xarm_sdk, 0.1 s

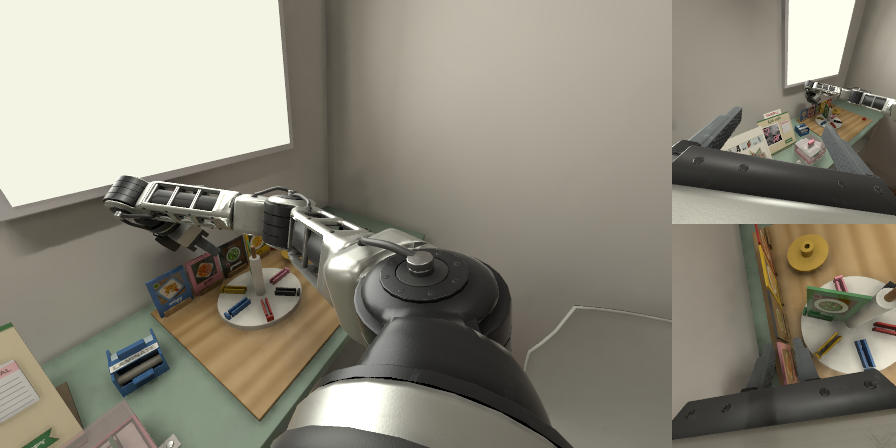R 534 -476 125, -8 -54 -84, -96 27 -8, 26. L 304 240 439, 60 -79 -11, -79 -57 -22, 110. Base. Head -70 28. Camera 71 -86 473, 29 -83 -47, -94 -33 0
right.set_servo_cartesian([534.5, -476.2, 125.2, -174.6, -32.9, -108.6])
right.set_gripper_position(200)
left.set_servo_cartesian([303.7, 240.0, 438.8, -116.2, -75.8, -117.3])
left.set_gripper_position(850)
base.move(0.0, 0.0, 0.0)
head.move(-70.4, 28.3)

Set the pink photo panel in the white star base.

right.set_servo_cartesian([535.1, -478.1, 113.2, -174.5, -32.7, -108.7])
left.set_servo_cartesian([303.7, 240.0, 438.7, -116.1, -75.8, -117.4])
head.move(-70.3, 28.3)
